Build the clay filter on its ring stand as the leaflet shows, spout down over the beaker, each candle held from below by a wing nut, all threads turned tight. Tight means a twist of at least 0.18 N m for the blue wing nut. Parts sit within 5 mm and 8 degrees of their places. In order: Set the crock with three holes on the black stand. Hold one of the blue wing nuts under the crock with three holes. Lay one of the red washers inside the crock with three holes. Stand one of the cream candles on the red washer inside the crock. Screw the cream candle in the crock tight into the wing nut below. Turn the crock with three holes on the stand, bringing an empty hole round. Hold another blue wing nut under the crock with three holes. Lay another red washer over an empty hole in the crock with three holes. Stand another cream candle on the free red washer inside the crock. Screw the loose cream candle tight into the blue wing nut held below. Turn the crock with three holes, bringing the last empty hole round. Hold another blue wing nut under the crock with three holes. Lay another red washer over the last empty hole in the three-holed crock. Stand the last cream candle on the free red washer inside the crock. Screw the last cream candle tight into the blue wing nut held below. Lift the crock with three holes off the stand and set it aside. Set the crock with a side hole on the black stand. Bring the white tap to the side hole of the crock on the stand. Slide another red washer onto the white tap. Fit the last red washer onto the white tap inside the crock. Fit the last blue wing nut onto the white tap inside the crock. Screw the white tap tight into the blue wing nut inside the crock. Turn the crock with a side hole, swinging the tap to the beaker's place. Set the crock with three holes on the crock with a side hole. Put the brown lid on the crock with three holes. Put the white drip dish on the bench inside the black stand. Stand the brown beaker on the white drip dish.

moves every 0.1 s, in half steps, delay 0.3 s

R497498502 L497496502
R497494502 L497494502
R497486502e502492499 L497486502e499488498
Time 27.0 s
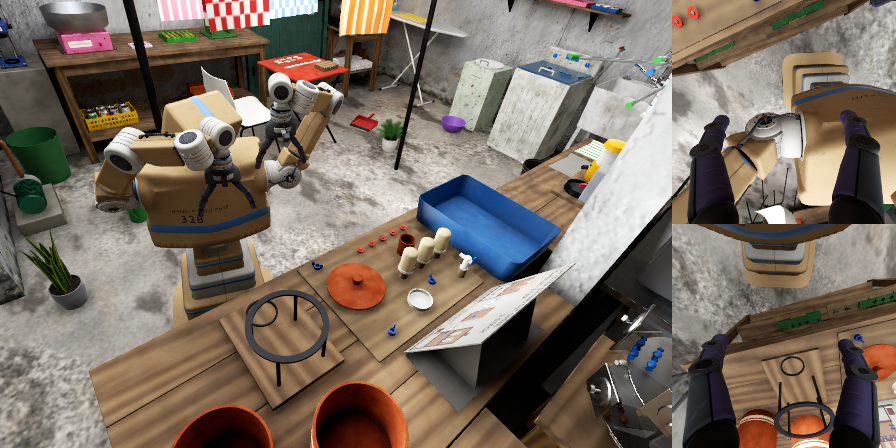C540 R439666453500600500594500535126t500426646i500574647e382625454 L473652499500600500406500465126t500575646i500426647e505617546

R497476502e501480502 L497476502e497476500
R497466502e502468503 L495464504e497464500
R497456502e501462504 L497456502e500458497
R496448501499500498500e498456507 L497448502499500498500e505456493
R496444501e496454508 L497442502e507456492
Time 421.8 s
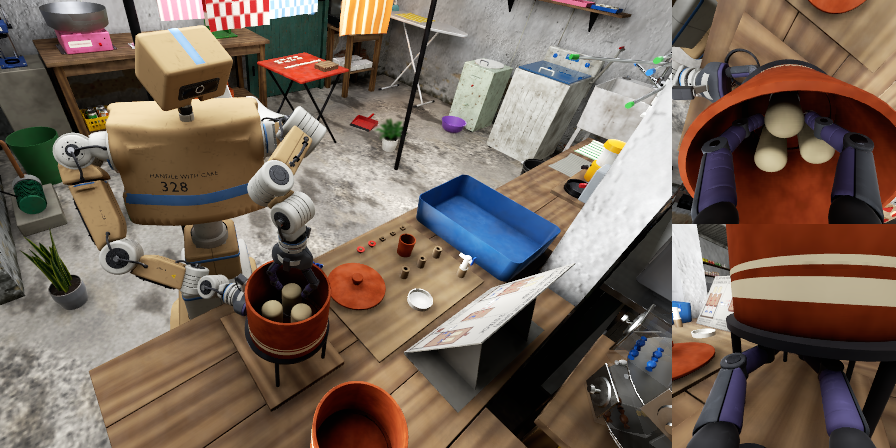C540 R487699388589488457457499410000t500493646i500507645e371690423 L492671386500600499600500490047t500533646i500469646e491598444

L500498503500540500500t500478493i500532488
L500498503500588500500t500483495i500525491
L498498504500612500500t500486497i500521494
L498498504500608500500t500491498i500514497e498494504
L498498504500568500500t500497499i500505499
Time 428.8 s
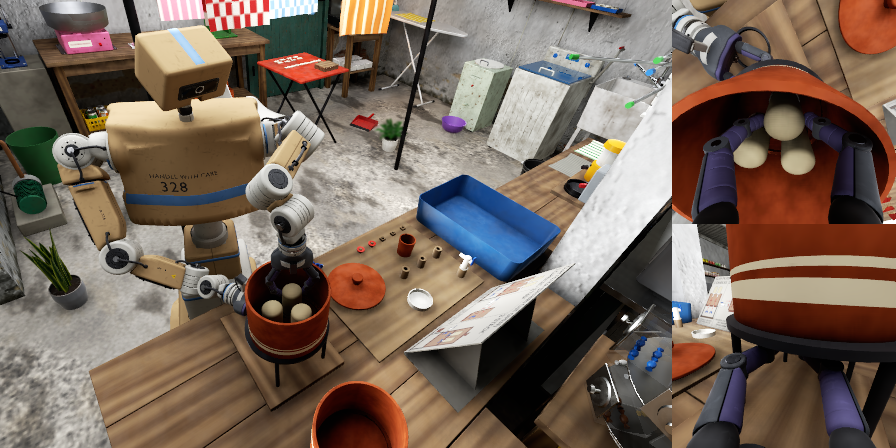C540 R486699388589487457457499410000t500493646i500507645e371690423 L492672386500600500599500515041t500529645i500472646e491599443

L498498504500516500500
L498498504500516500500
L498498504500516500500
L498498504500516500500
L498498504500516500500
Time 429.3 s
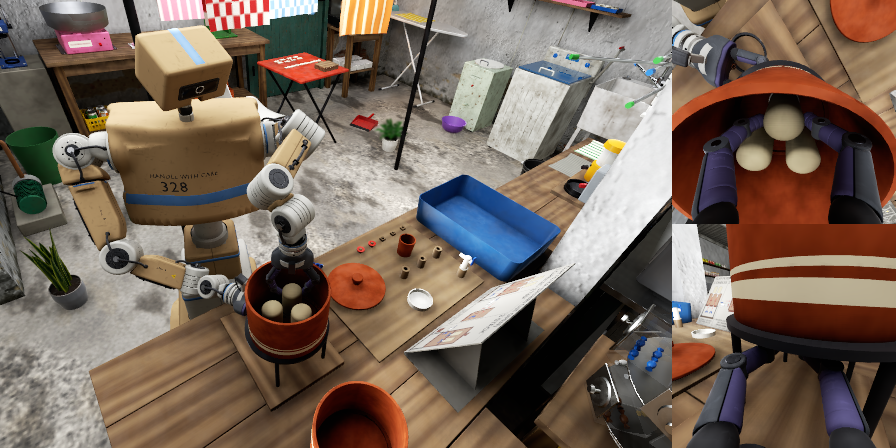C540 R487699388589487457457499410000t500493646i500507645e371690423 L492672386500600500600500502041t500529645i500472646e490598443

L498498504500518500500
L498498504500518500500
L498498504499518498500
L498498504499518498500
L498498504500520500500
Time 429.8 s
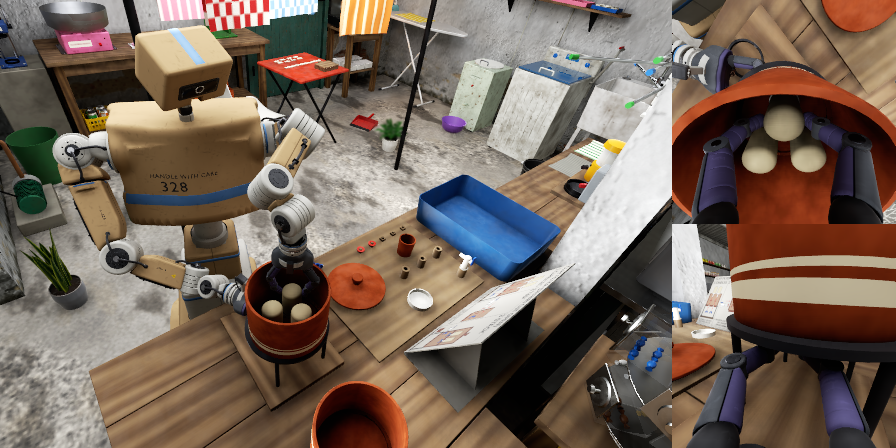C540 R487699388589487457456499410000t500493646i500507645e371690423 L492672387500600501599500490041t500529645i500472646e490598444

L498498501498518501500
L497498500498518501500
L497498500500518500500
L496498498500518500500
L496498498500518500500
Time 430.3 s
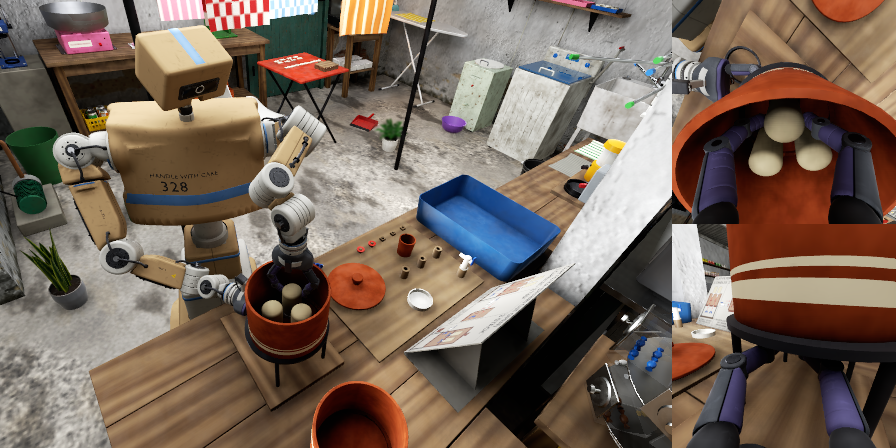C540 R487699388589488457456499410000t500493646i500507645e371690423 L492672387500600500597500475040t500529645i500473646e491597445

L496498498500518500500
L496498498498520501500
L496498498497520500500
L495498497497518500500
hold
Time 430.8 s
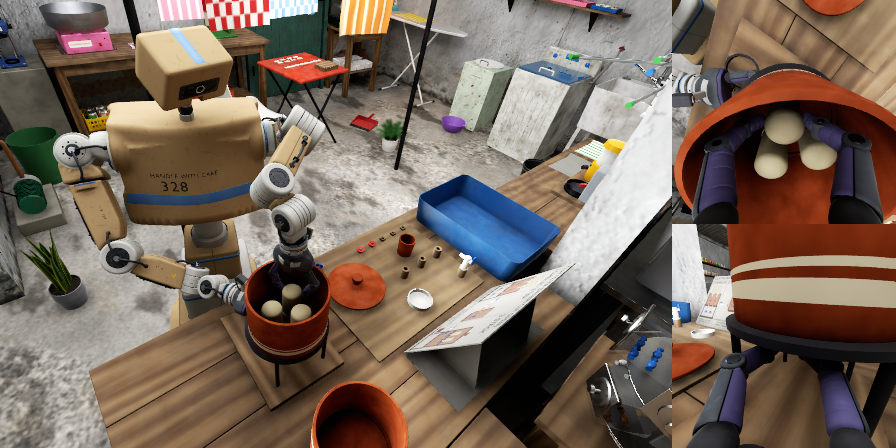C540 R487699388589488457456499410000t500493646i500507646e372690423 L492672387500600501593500464038t500528645i500473646e491596445

hold
R497496500500500500500 L496498501500500500500
hold
L497498500
Li500539482
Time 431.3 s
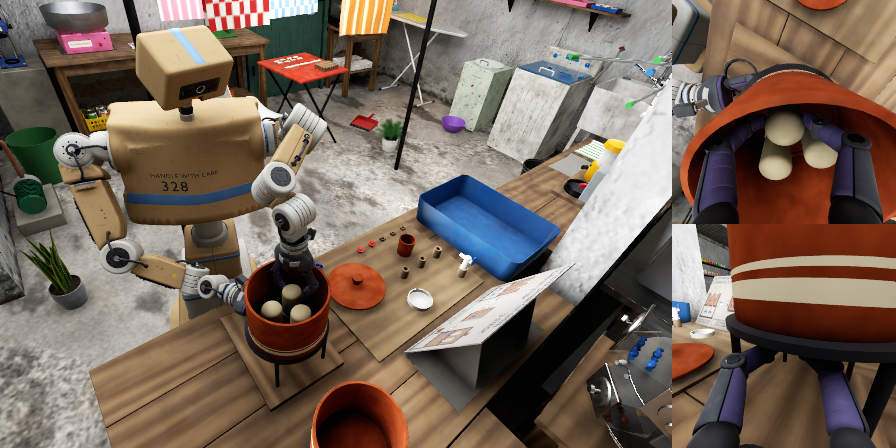C540 R487699388589488456456499410000t500493646i500507645e371690423 L493672388500600501592500460037t500528645i500474645e491596445

L497498503500500500500
hold
hold
hold
L497498503500500500500
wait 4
Rt500516492i500478489 Lt500484495i500523492
